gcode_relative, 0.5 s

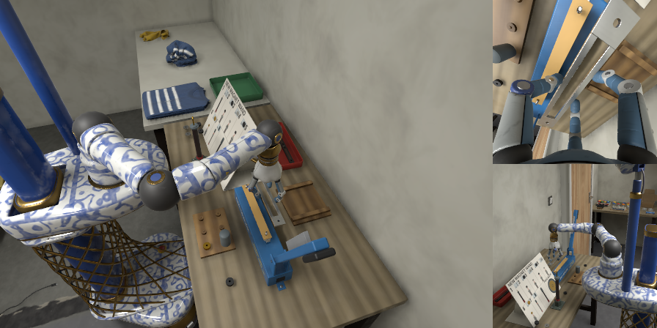R 532 -190 899, 0 -1 -100, 100 0 0, 54, tips 0 -29 146, 32 20 148, -33 20 148. Base. Camera 294 -781 1642, 20 70 -69, 95 -30 -2

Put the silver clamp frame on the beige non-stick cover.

G91 G1 X-19.2 Y-0.4 Z0.1 A0.0 B0.0 C0.0 S38.8
